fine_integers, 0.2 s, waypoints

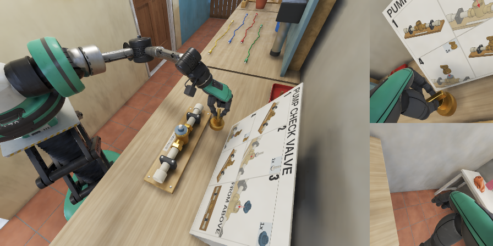R 547 -90 1047, 0 0 -100, 96 -30 0, 96, tips 15 -12 123, 21 106 124, 4 106 125, -13 107 122, -28 104 102. L 469 592 943, 0 1 -100, -71 -70 -1, 0, tips 15 -37 124, 17 -59 125, 6 -44 67, -10 -40 59, -21 -40 54. Base. Camera 755 261 1396, -55 35 -76, 59 81 -5
54718,-9034,104669,-25285,-18634,11,9600,1496,-1203,12307,2111,10565,12424,395,10633,12532,-1254,10668,12163,-2815,10436,10223,46928,59158,94337,-28845,12064,46,0,1530,-3702,12384,1690,-5879,12539,626,-4364,6708,-970,-4021,5947,-2131,-4037,5401,0,0,0

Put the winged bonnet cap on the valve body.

54692,-9052,104658,-25282,-18631,5,9600,1492,-1200,12307,2113,10562,12425,393,10631,12533,-1256,10666,12164,-2816,10434,10224,46352,56989,96893,-27249,15371,9,0,1688,-4999,11925,1851,-4526,12045,624,-4359,6541,-971,-4123,5670,-2110,-4084,5295,-2,0,1
